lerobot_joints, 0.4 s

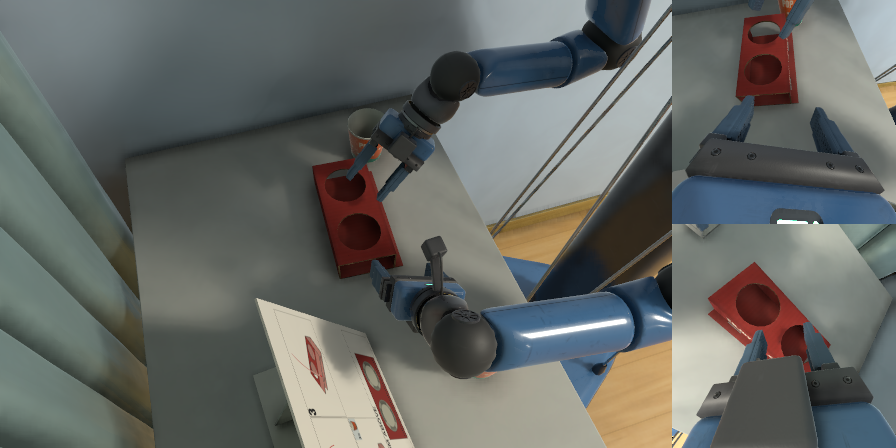R joints -6 -28 131 5 -62 -49, 404 -162 107, 65 15 -74, 65 -62 44, 54. L joints -5 -3 104 51 -96 83, 407 13 95, -5 -77 -64, -94 24 -22, 80. Torso joints 710. Base. Camera 618 333 818, -16 -51 -84, -95 31 -1
{"right_j1.pos": -6.2, "right_j2.pos": -28.2, "right_j3.pos": 131.4, "right_j4.pos": 5.3, "right_j5.pos": -61.5, "right_j6.pos": -49.1, "right_grip.pos": 58, "left_j1.pos": -5.3, "left_j2.pos": -2.6, "left_j3.pos": 104.3, "left_j4.pos": 50.8, "left_j5.pos": -96.0, "left_j6.pos": 83.5, "left_grip.pos": 85, "t1.pos": 709.6, "forward.pos": 0.0, "left.pos": 0.0, "turn_left.pos": 0.0}

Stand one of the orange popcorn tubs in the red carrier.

{"right_j1.pos": -7.0, "right_j2.pos": -29.7, "right_j3.pos": 135.9, "right_j4.pos": -9.1, "right_j5.pos": -69.1, "right_j6.pos": -12.0, "right_grip.pos": 93, "left_j1.pos": -2.8, "left_j2.pos": -6.4, "left_j3.pos": 120.5, "left_j4.pos": 44.3, "left_j5.pos": -105.0, "left_j6.pos": 54.4, "left_grip.pos": 97, "t1.pos": 709.7, "forward.pos": 0.1, "left.pos": 0.0, "turn_left.pos": 0.0}
